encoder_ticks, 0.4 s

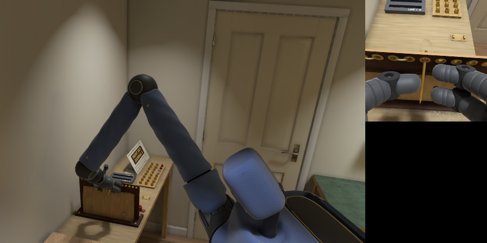R joints -28 144 -21 116 -60 2 -29, 447 -836 212, -29 -63 -72, -91 42 0, 12, tips 0 -18 158, 15 17 160, -15 17 160. Torso joints 645. Base. Camera 442 475 1073, -26 -91 -33, -97 25 7
1730,3689,1808,3365,1361,2074,1718,12,0,-18,158,15,17,160,-15,17,160,645,0,0,2048

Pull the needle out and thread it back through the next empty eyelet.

1730,3667,1816,3355,1345,2063,1708,0,0,-12,158,15,10,160,-15,11,160,646,0,0,2048
